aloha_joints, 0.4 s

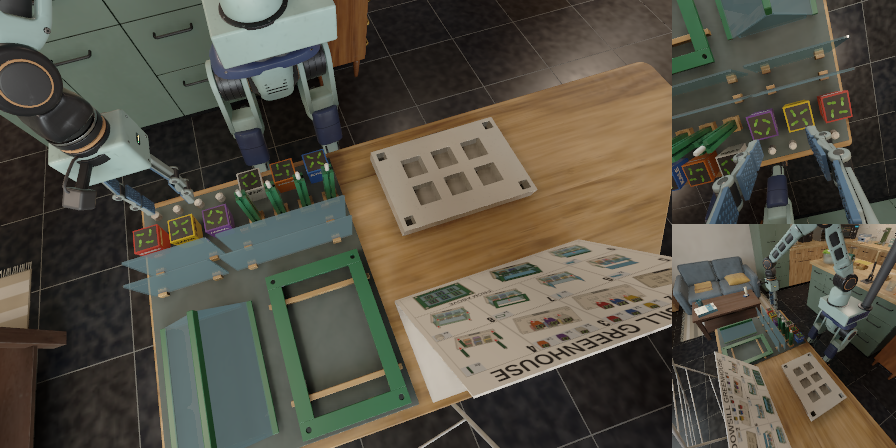R joints 11 28 -28 109 18 48 -49, 409 -255 179, -1 1 -100, 0 -100 -1, 60. Torso joints 415. Base. Camera 749 -22 673, -37 7 -93, 30 95 -4
[0.194, 0.494, -0.497, 1.898, 0.313, 0.840, -0.856, 0.44, 0.415, 0.000, 0.000, 0.000]

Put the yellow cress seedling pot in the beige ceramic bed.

[0.309, 0.642, -0.427, 1.878, 0.393, 0.703, -0.965, 0.43, 0.415, 0.000, 0.000, 0.000]
